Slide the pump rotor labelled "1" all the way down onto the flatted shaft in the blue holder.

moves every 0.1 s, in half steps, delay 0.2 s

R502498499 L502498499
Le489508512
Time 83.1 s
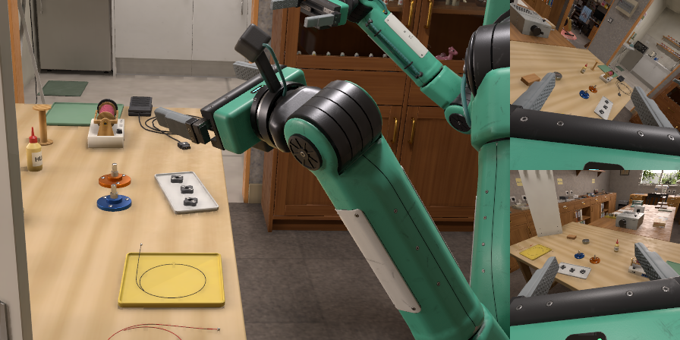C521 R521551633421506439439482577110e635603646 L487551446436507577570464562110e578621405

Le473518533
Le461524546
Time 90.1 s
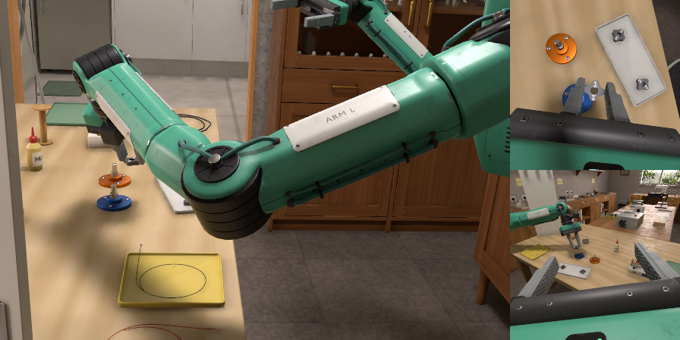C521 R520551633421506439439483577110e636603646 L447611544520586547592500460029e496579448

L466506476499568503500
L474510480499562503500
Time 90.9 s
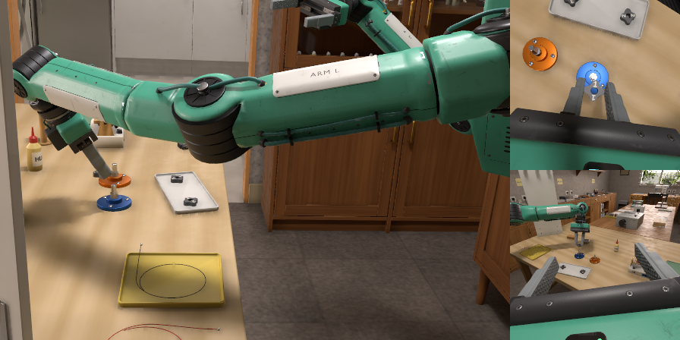C521 R521551634421506439439483577110e636603646 L438616538545586523543501410029e491566474

hold
L504500499
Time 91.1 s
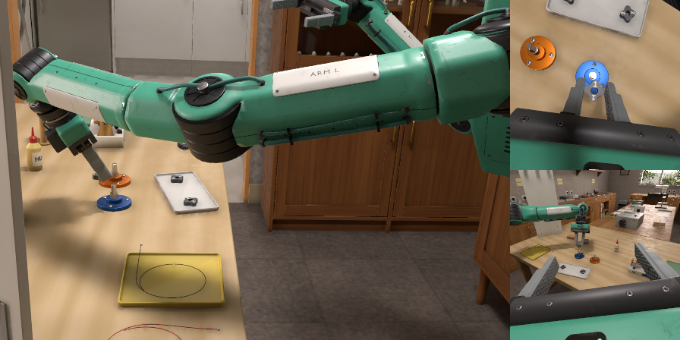C521 R521550633421506439439482577110e636603646 L438616538545586523543501410029e491566474

hold
hold
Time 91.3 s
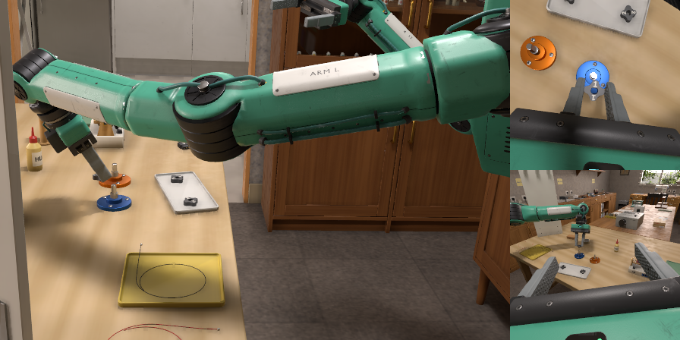C521 R521551633421506439439483577110e636603646 L438616538545586522543501410029e491566474

hold
hold
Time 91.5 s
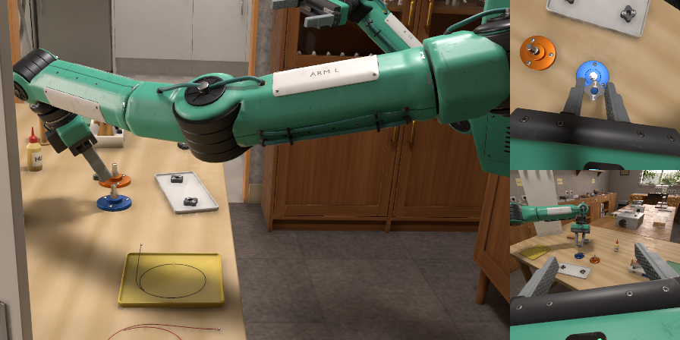C521 R521551633421506439439483577110e636603646 L438616538545586522543501410029e491566474

hold
L506496498
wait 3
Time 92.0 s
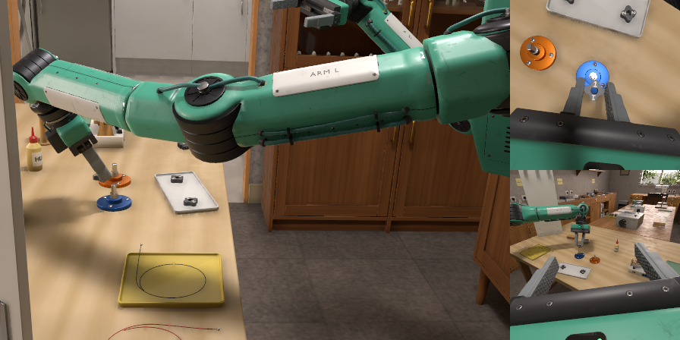C521 R521551633421506439439483577110e636603646 L438616538545586522543501410029e491566474

L510498503
L515500507
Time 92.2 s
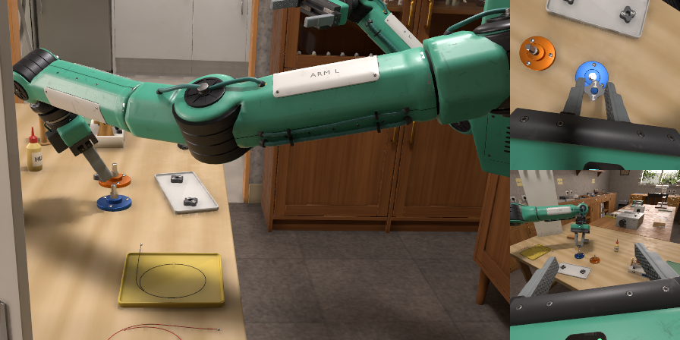C521 R521551633421506439439483577110e636603646 L438616538545586523543501410029e491566474

L518504509501500497500
L520506510
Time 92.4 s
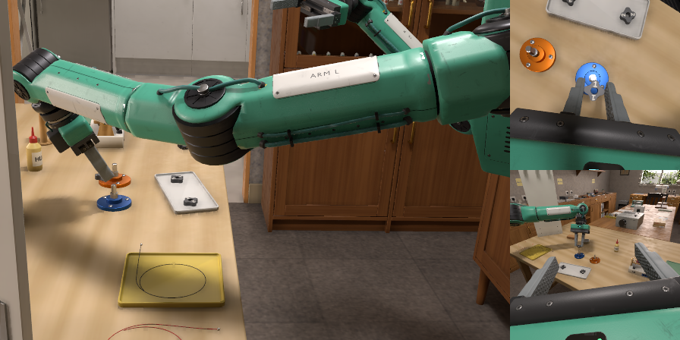C521 R521551633421506439439483577110e636603646 L440616539545586522543501410029e492567473

L518508509501500497500
L513508506
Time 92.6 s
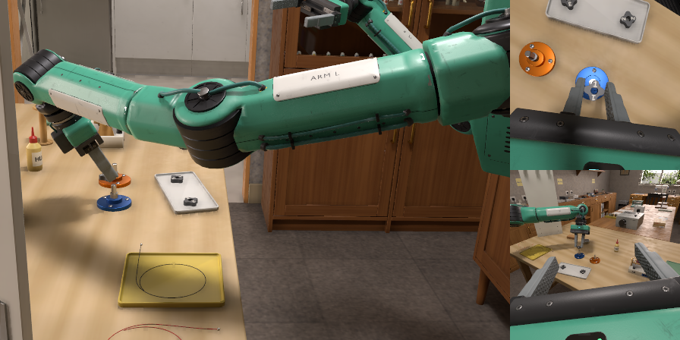C521 R521551633421506439439483577110e636603646 L442617540546586523543501410029e492569473

L508506504
L504506501
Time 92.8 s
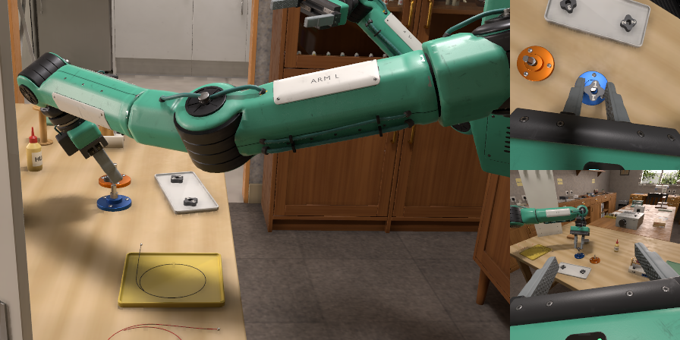C521 R521551633421506439439483577110e636603646 L443618541547585523543500410029e492569473

L504506499
L504506499
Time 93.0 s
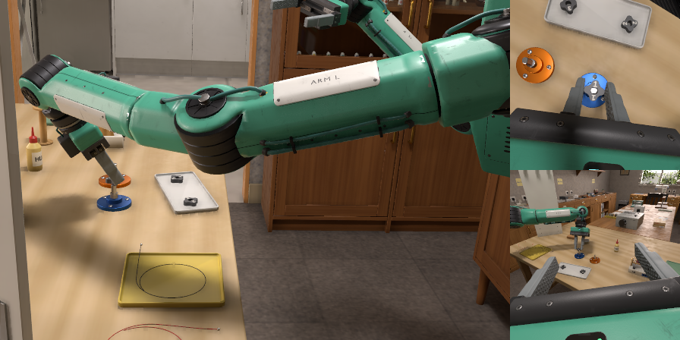C521 R521551633421506439439483577110e636603646 L443619541547585523543501410029e492570473

L504504499
L501504497
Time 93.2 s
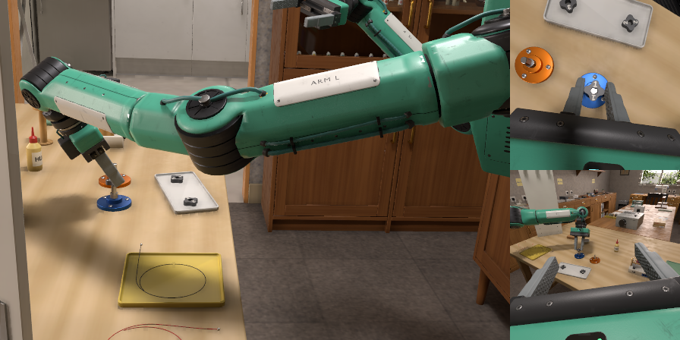C521 R521551633421506439439483577110e636603646 L443620541547585523543501410029e492570473

hold
hold
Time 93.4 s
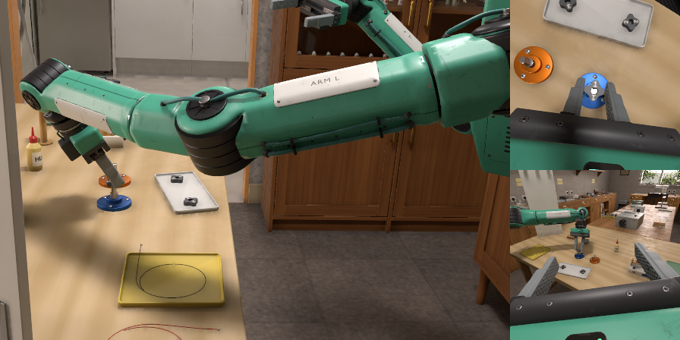C521 R521550633421506439439482577110e636603646 L443621541547585523543501410029e493570473

hold
L502502499
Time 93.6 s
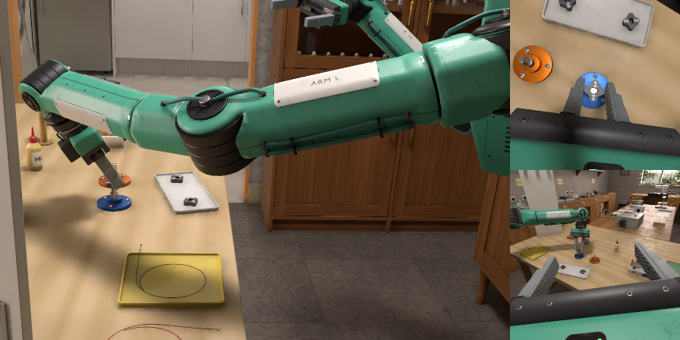C521 R521551633421506439439483577110e636603646 L443621541547585523543500410029e493570473

L502508499
L502510499
L502510499
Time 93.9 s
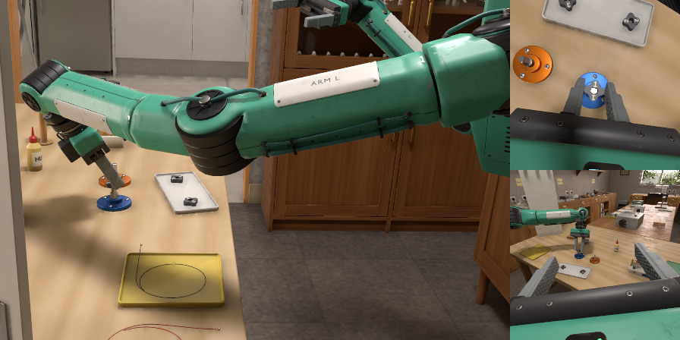C521 R521550633421506439439482577110e636603646 L443622541547585523543500410029e493571473

L502508499
L502506499500500500500
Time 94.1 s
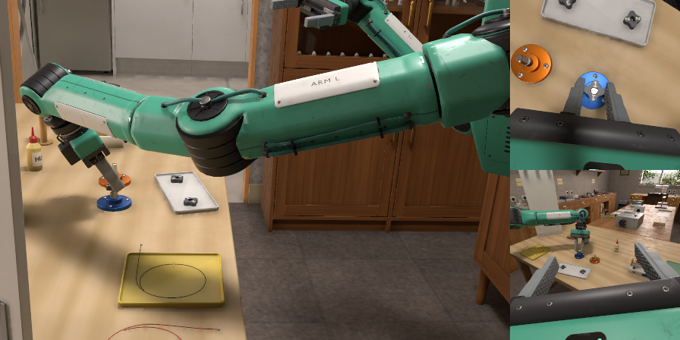C521 R521551633421506439439483577110e636603646 L443623541547585523543500410029e493571474

L502504499
hold
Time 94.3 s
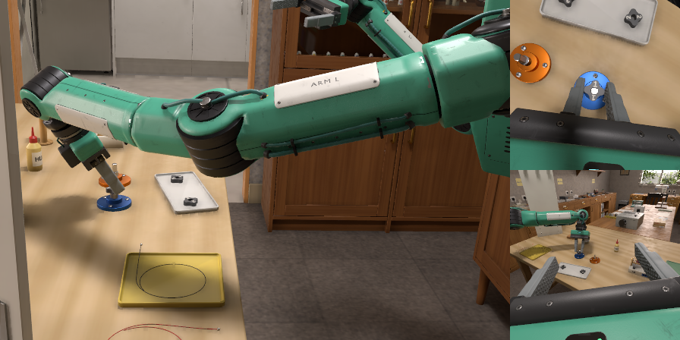C521 R521551633421506439439483577110e636603646 L443624541547585523543500410029e493571474

hold
L502502499500500500535
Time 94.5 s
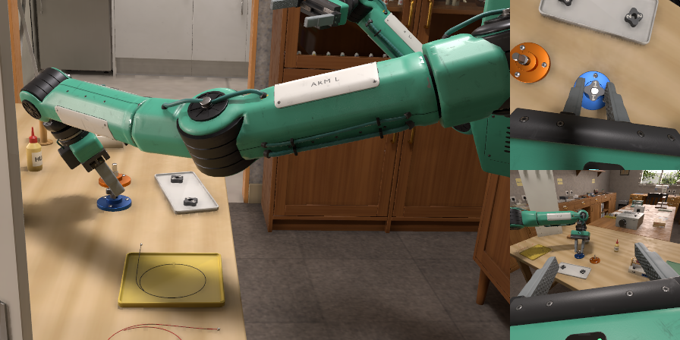C521 R521550633421506439439482577110e636603646 L443624541547585523543500410029e493571474

hold
hold
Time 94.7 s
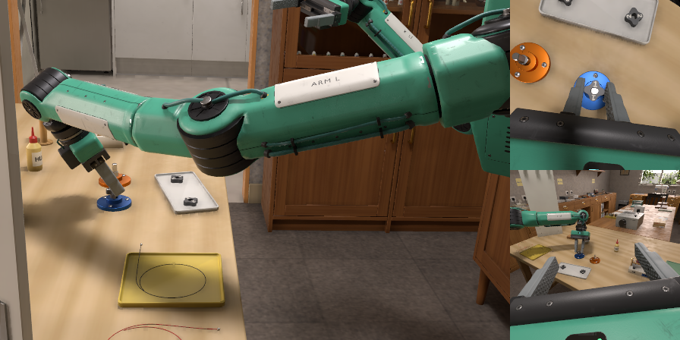C521 R521550633421506439439482577110e636603646 L443624541547585523543500410032e493571475

hold
L503486497
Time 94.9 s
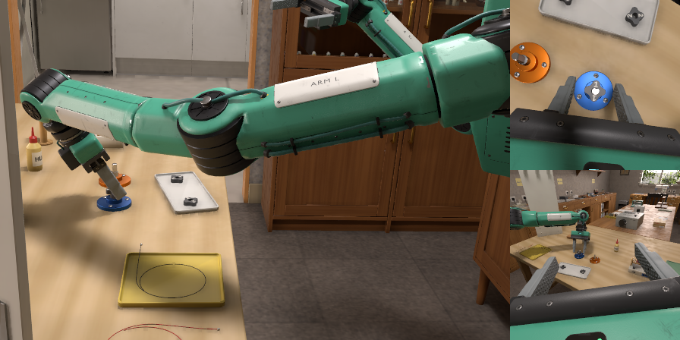C521 R520551634421506439439483577110e636604646 L443625542548585522543500410064e493571475

L503468497
L503452497500498506500
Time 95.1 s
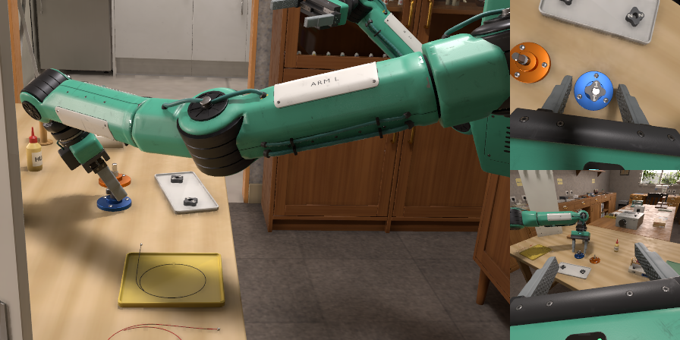C521 R521551633421506439439483577110e636603646 L443625541547585523543500410064e493571474

L505442496502496516500
L506444494502494525500
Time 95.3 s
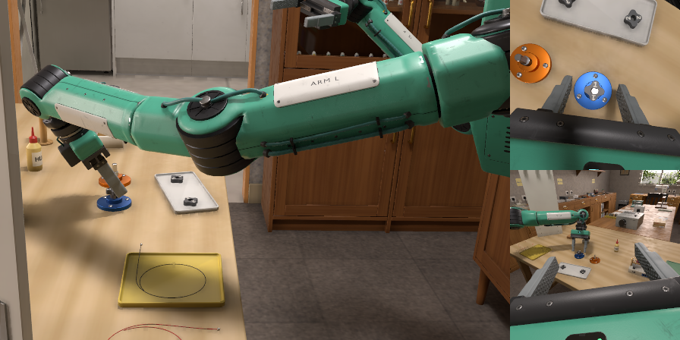C521 R521551633421506439439483577110e636603646 L443621541547585523543500410064e492570472

L504456492502492529500
L502466495501490534500e502508451
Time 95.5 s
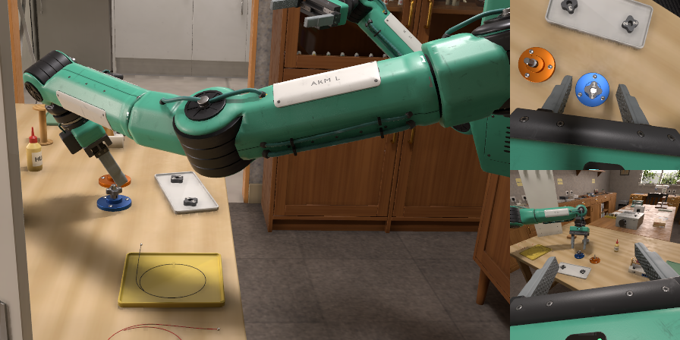C521 R521551633421506439439483577110e636603646 L443615541540589524545504411064e492570464

L501472496501490534500e505508454
L502474495501490534500
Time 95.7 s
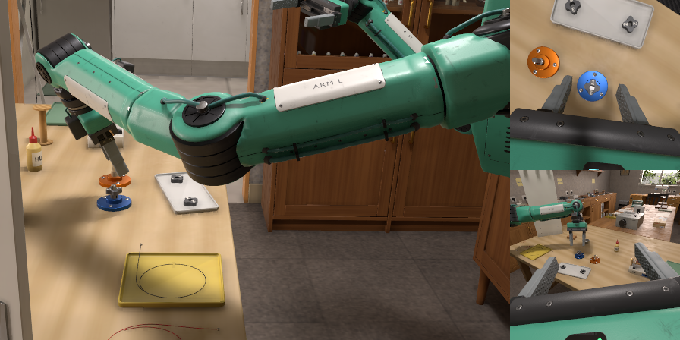C521 R521550633421506439439482577110e636603646 L443611540528593525547509412064e492570458

L504474492501492534500
L504474492501492534500
